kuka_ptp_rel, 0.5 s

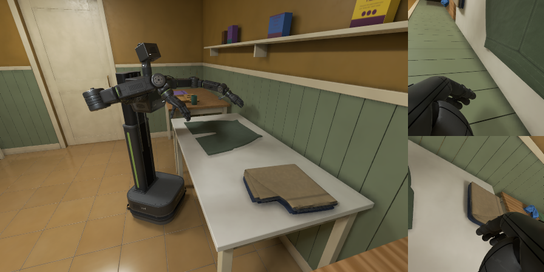R joints 143 85 -126 124 -100 73 -140, 451 -346 277, 0 0 -100, 100 0 0, 81, tips 13 -10 103, 18 89 104, 3 90 105, -11 90 102, -24 88 86. L joints 82 67 -88 86 69 -32 -36, 646 416 166, 52 45 -73, -65 76 1, 81, tips 13 10 103, 18 -89 104, 3 -90 105, -11 -90 102, -24 -88 86. Torso joints 696. Base. Camera 845 -1162 575, -28 87 -41, 95 31 -1

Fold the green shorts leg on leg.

L: PTP_REL {A1 -2.17, A2 1.57, A3 1.03, A4 -1.69, A5 11.79, A6 -6.53, A7 4.72}
